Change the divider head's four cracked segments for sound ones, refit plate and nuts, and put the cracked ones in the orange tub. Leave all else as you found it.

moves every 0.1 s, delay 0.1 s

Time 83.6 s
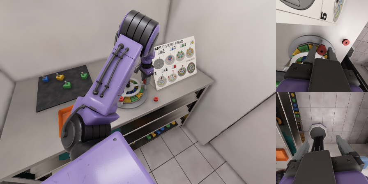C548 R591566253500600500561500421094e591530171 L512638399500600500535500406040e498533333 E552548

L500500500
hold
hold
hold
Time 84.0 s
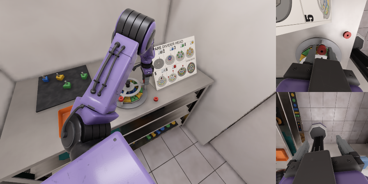C548 R591566253500600500561500421094e591530171 L512638400500600500522500402040e497533334 E552548

L500500500501500500460
hold
hold
hold
L500500500500488500500
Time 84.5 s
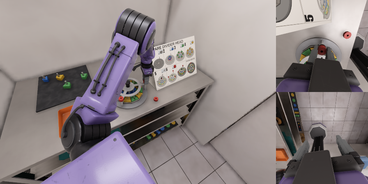C548 R591566253500600500561500421094e591530171 L512638399500600500522500402030e497533334 E552548

L500500500500467500500
L500500500500447500500
L500500500500437500500
L500500500500434500500
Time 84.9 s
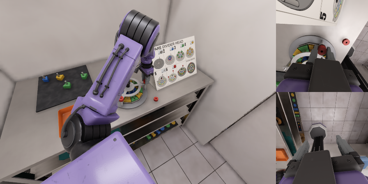C548 R591566253500600500561500421094e591530171 L512638400500600500565500424030e501534332 E552548

L500500500500433500500e521509491
L500500500500432500500
L500500500500432500500
L500500499500433500500
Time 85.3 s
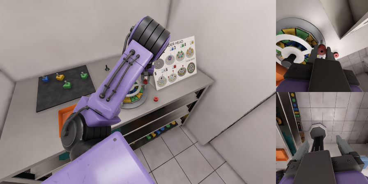C548 R591566253500600500561500421094e591530171 L512638400500600500600500492030e507537329 E552548

L500500499500433500500e514510494
L500500499500433500500
L500499499500432500500
L500499500500432500500e511509496
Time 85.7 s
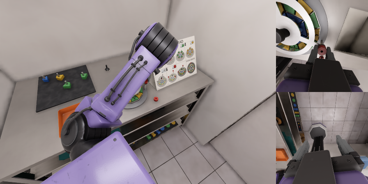C548 R591566253500600500561500421094e591530171 L512638399500600500576500565030e511539327 E552548

L500499500500433500500
L501499500500433500500
L501499500500433499500e509508496
L500500500500444499500
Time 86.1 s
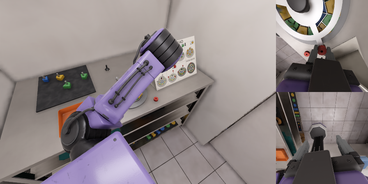C548 R591566253500600500561500421094e591530171 L512638400500600500508500600030e514542326 E552548

L500500500500465500500
hold
hold
hold
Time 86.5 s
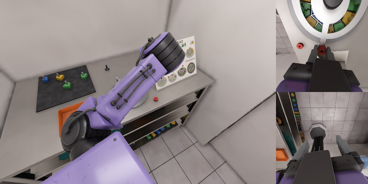C548 R591566253500600500561500421094e591530171 L512638400499600500478500598030e516544326 E552548

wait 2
L500499500
L500497500
L500495500
L500493500
L500492500
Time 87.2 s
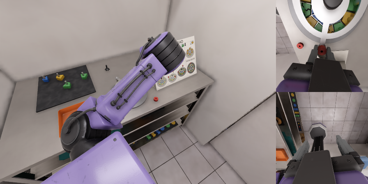C548 R591566253500600500561500421094e591530171 L512637400500600500478500598030e515543325 E552548

L500493500
L500495500
hold
hold
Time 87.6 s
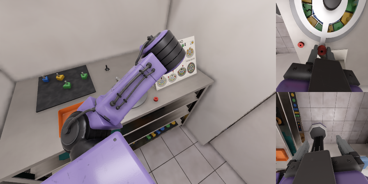C548 R591566253500600500561500421094e591530171 L512635400500600500478500598030e515542325 E552548

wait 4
L500500499
hold
hold
L500500500
hold
hold
L495493501500502500500
L487487503500507500500
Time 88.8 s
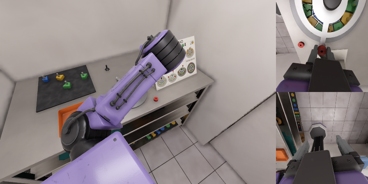C548 R591566253500600500561500421094e591530171 L512634399499600500478500598030e515542325 E552548

L468486508500517500500
L450490512500527500500
L435497516500533500500e472492523
L430501518500536500500e468495526
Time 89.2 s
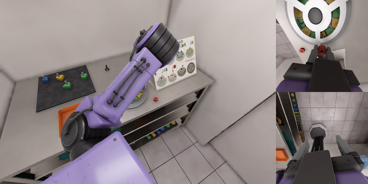C548 R591566253500600500561500421094e591530171 L498631403500600500504500600030e508538329 E552548

L429503518500538500500e466498527
L429503516500539500500
L429503513500539500500
L427503509500539501500
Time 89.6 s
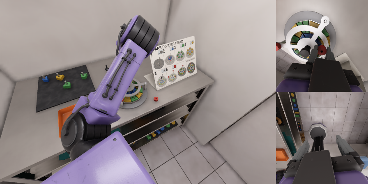C548 R591566253500600500561500421094e591530171 L474631409500600500547500588030e496537338 E552548

L427504505501539501500
L427504501501540501500
L428504496501540500500e457497512
L428503491500540501500
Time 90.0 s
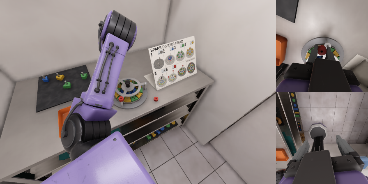C548 R591566253500600500561500421094e591530171 L450633410500600500581500559030e481536344 E552548

L428503486500539501500
L429503483500539501500
L430504479500539501500
L431504477500539501500
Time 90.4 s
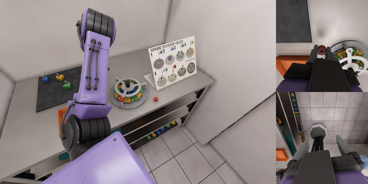C548 R591566253500600500561500421094e591530171 L426634405500600500599500517030e465535346 E552548

L433508476500538500500
L435514477500537500500
L444529480500532500500
L455543484500525501500
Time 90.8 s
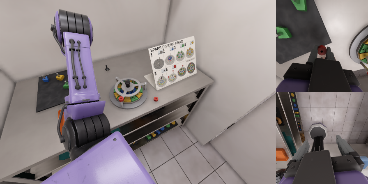C548 R591566253500600500561500421094e591530171 L404638398501600500597499474030e448536345 E552548

L472548490500516501500e474528509
L485544495e484527510
L495531498
L500519499
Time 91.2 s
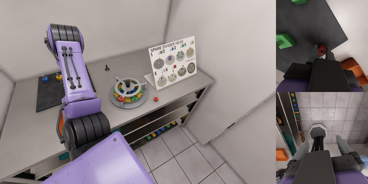C548 R591566253500600500561500421094e592530170 L397653395500600500592500461030e441545347 E552548

L501509500
L501504500
L500502500
L500502500500500500514
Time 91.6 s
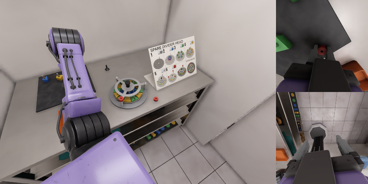C548 R591566253500600500561500421094e591530171 L397655396500600500592500461030e440546348 E552548

hold
hold
hold
hold
hold
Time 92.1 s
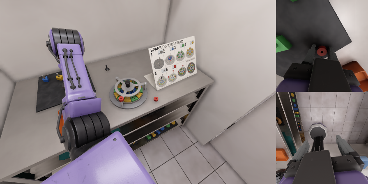C548 R591566253500600500561500421094e591530171 L397656395500600500592500461044e440547348 E552548

L500490500
L503481499500503500500
L517472493500514500500e518474492
L534469485500527500500e528464488
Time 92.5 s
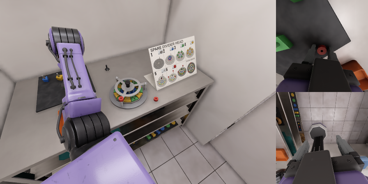C548 R591566253500600500561500421094e592530170 L397653395500600500591500459044e442543347 E552548

L550472478500539500500e533458482
L559477475500545500503e537460479
L564482473499549500500e535463476
L564484473499550500500e533465474
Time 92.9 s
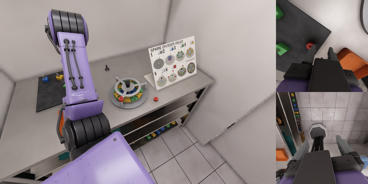C548 R591566253500600500561500421094e591530171 L413644388500600501566501425047e454529340 E552548

L565485472499551500500e533468472
L565485472499551499500e531471470
L565484472499551500500e533474468
L565484472499551500500e530477466
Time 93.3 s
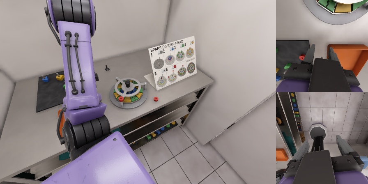C548 R591566253500600500561500421094e592530171 L432639380500600501521501402047e462521333 E552548

L565484472499551500500e529479464
L564485472499551499500e528482463
L563485472499550499500e523483463
L561486474500548499500e516485464
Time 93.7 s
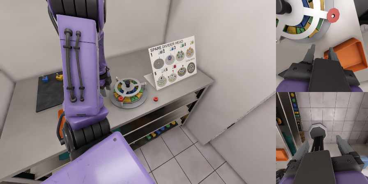C548 R591566253500600500561500421094e591530171 L456633370500600500456500410047e474512318 E552548

L551488478500540500500
L538492483500530500500
L522495490499518500500
L510498496499509499500
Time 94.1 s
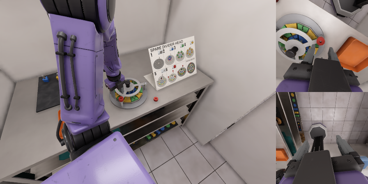C548 R591566253500600500561500421094e591530171 L472629363499600501422500437047e477509309 E552548

hold
hold
hold
hold
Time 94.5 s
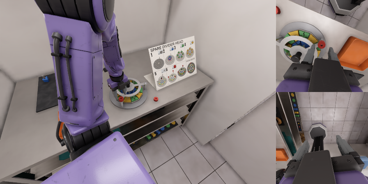C548 R591566253500600500561500421094e592530171 L473629362500600500419500441047e477509309 E552548

L501502500500504500500
L501505500500509500497
L501514500500513500500
L501521500500514500500
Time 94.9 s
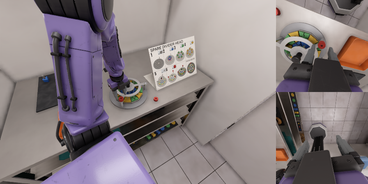C548 R591566253500600500561500421094e591530171 L473630362500600500417500444044e476509310 E552548

L500525500500511500500
L500523500
L500516500
L500509500
